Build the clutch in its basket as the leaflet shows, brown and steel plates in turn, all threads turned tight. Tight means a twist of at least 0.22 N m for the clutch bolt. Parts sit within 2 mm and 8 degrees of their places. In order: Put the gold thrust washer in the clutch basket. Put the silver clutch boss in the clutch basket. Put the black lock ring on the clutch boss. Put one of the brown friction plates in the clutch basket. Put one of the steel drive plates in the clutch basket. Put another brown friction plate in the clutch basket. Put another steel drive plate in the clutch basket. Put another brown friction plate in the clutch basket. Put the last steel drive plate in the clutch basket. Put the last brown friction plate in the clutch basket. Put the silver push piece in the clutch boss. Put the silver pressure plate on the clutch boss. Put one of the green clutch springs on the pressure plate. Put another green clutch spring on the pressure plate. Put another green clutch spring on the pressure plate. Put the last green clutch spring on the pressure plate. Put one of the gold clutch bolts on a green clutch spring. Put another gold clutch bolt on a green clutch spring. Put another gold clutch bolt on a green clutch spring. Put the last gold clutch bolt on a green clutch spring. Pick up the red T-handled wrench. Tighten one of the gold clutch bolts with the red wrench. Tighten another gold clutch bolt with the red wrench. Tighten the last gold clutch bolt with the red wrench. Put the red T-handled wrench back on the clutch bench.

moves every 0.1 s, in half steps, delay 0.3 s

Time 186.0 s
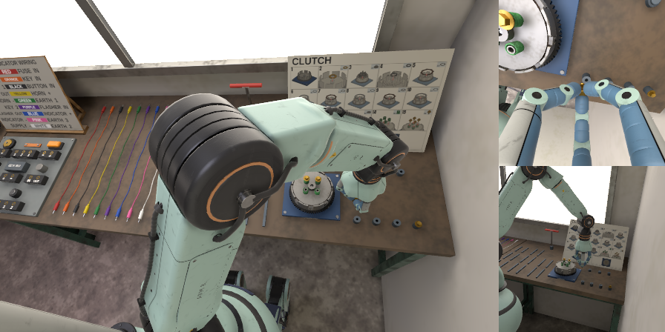C560 R540676317500600500591500457005t500490646i510505645m491506646e481554285

R422500529501520502500
R442506523501512502500
R464512513
R485508506
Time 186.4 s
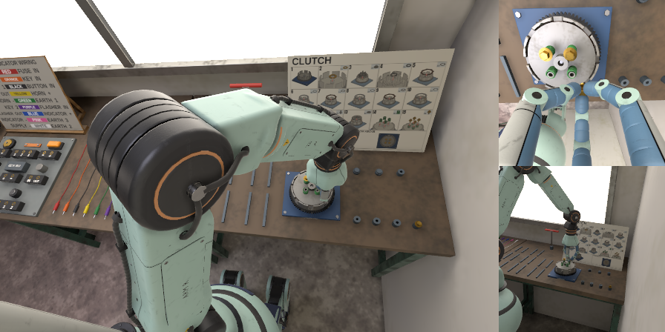C560 R518673326500600500576500435005t500490646i510505645m491505646e471550284

hold
R500500500
hold
hold
